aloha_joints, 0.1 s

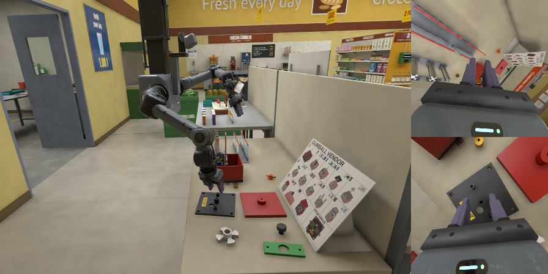R joints 101 71 -130 59 -59 44 -165, 459 -598 85, 15 43 -89, 94 -34 0, 44. L joints 112 39 -104 114 -52 0 28, 526 53 277, 37 -43 -82, 53 -63 57, 20. Torso joints 357. Base. Camera 603 -1495 631, -19 93 -32, 98 19 -3
[1.949, 0.680, -1.814, 1.986, -0.906, -0.005, 0.495, 0.22, 1.762, 1.233, -2.268, 1.035, -1.027, 0.771, -2.882, 0.47, 0.357, 0.000, 0.000, 0.000]

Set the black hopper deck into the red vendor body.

[1.949, 0.680, -1.814, 1.986, -0.906, -0.005, 0.495, 0.22, 1.748, 1.230, -2.265, 1.032, -1.015, 0.772, -2.877, 0.47, 0.357, 0.000, 0.000, 0.000]
